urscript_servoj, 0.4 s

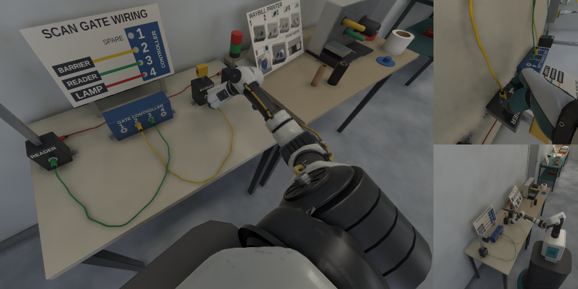R joints 22 45 83 73 -67 -116, 563 -460 50, 72 -21 -66, 5 97 -26, 3, tips 15 34 124, 16 59 126, 7 45 62, -10 43 56, -22 41 51. Torso joints 322. Base. Head -40 52. Camera 74 -54 612, 43 -39 -81, -64 -77 3
servoj([0.3787, 0.7788, 1.4563, 1.2731, -1.1709, -2.0258])
rq_move(246)
set_thumb([0.015, 0.034, 0.124])
set_index([0.016, 0.059, 0.126])
set_middle([0.007, 0.045, 0.062])
set_ring([-0.010, 0.043, 0.056])
set_little([-0.022, 0.041, 0.051])
set_torso([0.322])
set_base([0.000, 0.000, 0.0000])
set_head([-0.6961, 0.9016])

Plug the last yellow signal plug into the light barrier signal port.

servoj([0.4359, 0.7517, 1.3951, 1.2522, -1.1986, -2.0575])
rq_move(255)
set_thumb([0.016, 0.049, 0.119])
set_index([0.019, 0.042, 0.120])
set_middle([0.007, 0.045, 0.063])
set_little([-0.021, 0.041, 0.051])
set_base([0.000, 0.000, -0.0002])
set_head([-0.6950, 0.9018])
